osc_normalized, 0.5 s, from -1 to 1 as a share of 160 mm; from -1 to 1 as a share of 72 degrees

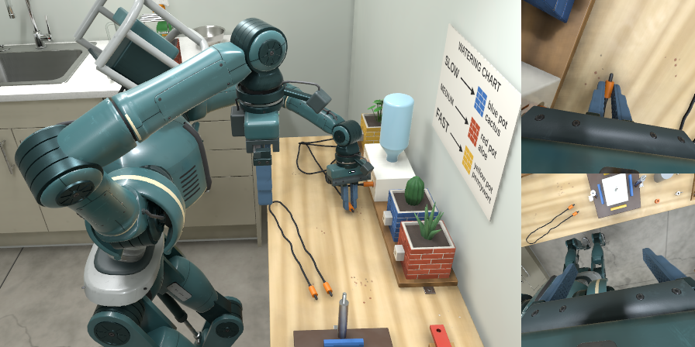R 296 -293 1300, 0 0 -100, 0 -100 0, 110. L 521 174 872, 5 -22 -97, -97 -24 0, 12. Base. Camera 308 -950 1744, -2 83 -56, 100 0 -4

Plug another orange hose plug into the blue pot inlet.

[0.000, 0.000, 0.000, 0.000, 0.000, 0.000, -1.00, 0.020, -0.174, 0.235, -0.005, 0.003, 0.328, 0.99, 0.000, 0.000, 0.000]
